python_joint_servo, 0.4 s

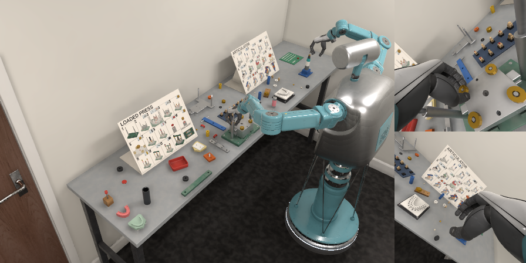R joints 133 81 -94 124 87 -85 43, 431 -350 298, 0 0 -100, 100 0 0, 29, tips 15 25 124, 23 69 125, 7 69 125. L joints 111 62 -117 107 58 -52 63, 552 325 88, 0 0 -100, -100 -6 0, 18, tips 16 -31 124, 23 -64 125, 6 -65 125. Torso joints 287. Base. Camera -367 1674 1388, 51 -57 -64, -75 -66 0
right.servo_j([2.329, 1.410, -1.641, 2.158, 1.511, -1.488, 0.749])
right.gripper.move(0.029)
right.move_thumb(0.015, 0.025, 0.124)
right.move_index(0.023, 0.069, 0.125)
right.move_middle(0.007, 0.069, 0.125)
left.servo_j([1.942, 1.086, -2.034, 1.868, 1.012, -0.909, 1.091])
left.gripper.move(0.018)
left.move_thumb(0.016, -0.031, 0.124)
left.move_index(0.023, -0.064, 0.125)
left.move_middle(0.006, -0.065, 0.125)
torso.move(0.287)
base.move(0.000, 0.000, 0.000)

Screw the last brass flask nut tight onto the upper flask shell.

right.servo_j([2.323, 1.412, -1.647, 2.161, 1.505, -1.481, 0.750])
left.servo_j([1.887, 0.837, -1.983, 1.785, 1.003, -1.461, 1.931])
left.gripper.move(0.020)
left.move_thumb(0.016, -0.030, 0.123)
left.move_index(0.023, -0.065, 0.125)
torso.move(0.289)
